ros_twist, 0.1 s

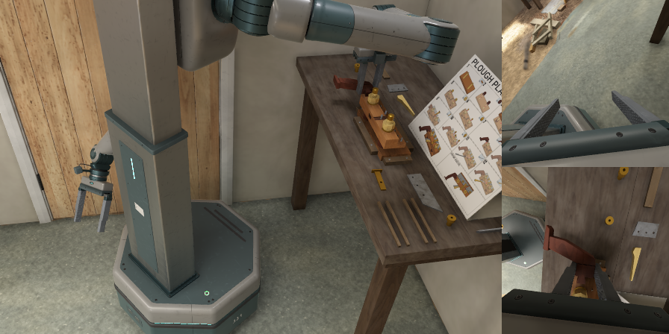R 560 -291 889, 0 1 -100, 82 -57 0, 41. L -256 251 392, -56 -31 -77, -17 95 -26, 128. Base. Camera -753 -1030 1845, 53 51 -67, 71 -70 3

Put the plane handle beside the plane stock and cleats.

right_twist: {linear: {x: 0.000, y: -0.001, z: -0.050}, angular: {x: 0.00, y: 0.00, z: 0.00}}
right_gripper: {position: 0.031}
left_twist: {linear: {x: 0.000, y: 0.000, z: 0.000}, angular: {x: 0.00, y: 0.00, z: 0.00}}
left_gripper: {position: 0.128}
cmd_vel: {linear: {x: 0.000, y: 0.000}, angular: {z: 0.00}}
